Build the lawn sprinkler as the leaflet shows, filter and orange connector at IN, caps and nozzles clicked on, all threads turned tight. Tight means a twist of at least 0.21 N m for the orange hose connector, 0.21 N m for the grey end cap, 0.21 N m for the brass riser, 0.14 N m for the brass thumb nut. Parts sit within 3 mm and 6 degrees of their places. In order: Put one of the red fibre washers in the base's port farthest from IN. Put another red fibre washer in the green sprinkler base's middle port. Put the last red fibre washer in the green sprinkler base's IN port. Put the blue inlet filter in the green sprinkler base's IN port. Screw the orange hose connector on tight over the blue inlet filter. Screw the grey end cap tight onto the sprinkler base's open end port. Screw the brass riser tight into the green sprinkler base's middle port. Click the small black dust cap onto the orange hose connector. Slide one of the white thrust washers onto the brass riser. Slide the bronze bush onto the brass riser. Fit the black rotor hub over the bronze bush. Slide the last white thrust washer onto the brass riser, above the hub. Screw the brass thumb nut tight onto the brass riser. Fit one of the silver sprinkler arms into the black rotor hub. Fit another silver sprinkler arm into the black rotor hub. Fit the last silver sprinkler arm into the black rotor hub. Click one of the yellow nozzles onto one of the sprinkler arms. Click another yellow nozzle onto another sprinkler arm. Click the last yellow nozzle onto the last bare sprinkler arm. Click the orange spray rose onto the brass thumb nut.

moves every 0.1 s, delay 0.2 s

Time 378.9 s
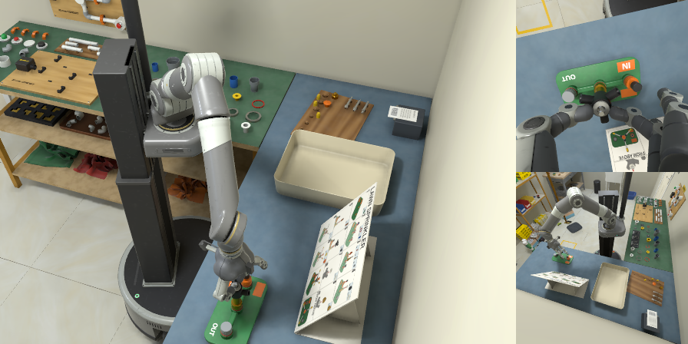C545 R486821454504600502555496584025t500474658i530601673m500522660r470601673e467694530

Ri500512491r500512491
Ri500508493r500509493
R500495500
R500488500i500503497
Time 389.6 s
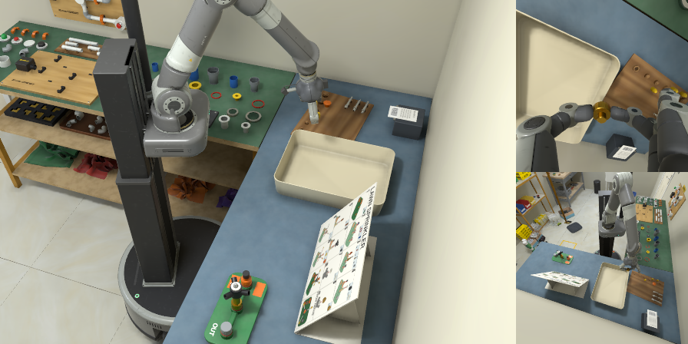C545 R553808627518598504497496600024t500475657i530605673m500522660r470594676e474670604

R478492441499502500500
R478492442499502501500
R479493442500502501500
R479494441500502501500
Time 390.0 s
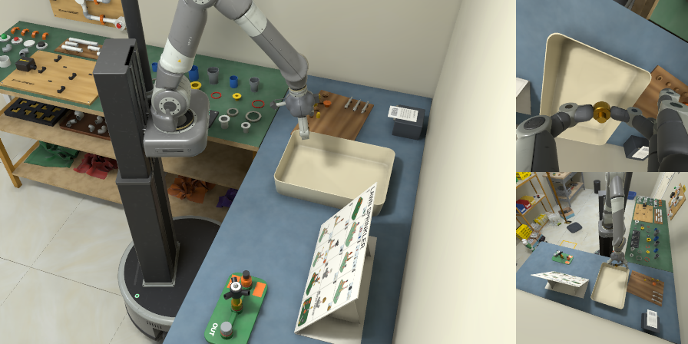C545 R543804601518598503500497600024t500475657i530605673m500522660r470594676e462665595

R478494440499502501500
R478494441499502500500
R478495442499502500500
R478496441499502500500
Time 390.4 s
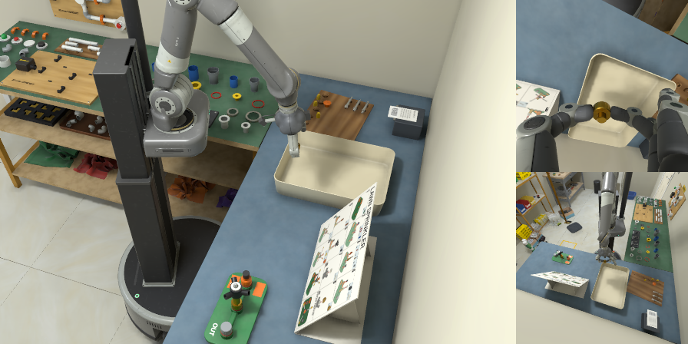C545 R533801575517598503502497600024t500475657i530605673m500522660r470594676e454663589

R478496441499502501500
R479496441499502501500
R479497441499502500500
R478498441499502500500
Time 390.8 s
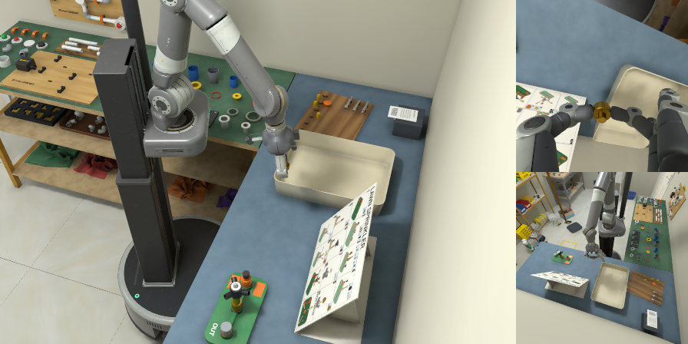C545 R523799549518598502505497600024t500475657i530605673m500522660r470594676e450663585

R477499441499502501500
R478500441500502501500
R479500441500502500500
R480501446499502500500
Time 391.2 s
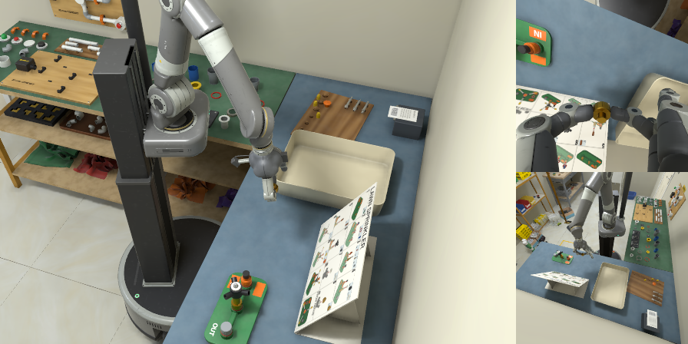C545 R513798523518598501508497600024t500475657i530605673m500522660r470594676e452664577

R483502456499502500500
R486501463
R487501465499501500500e500507479
R486503463499502500500e494508474
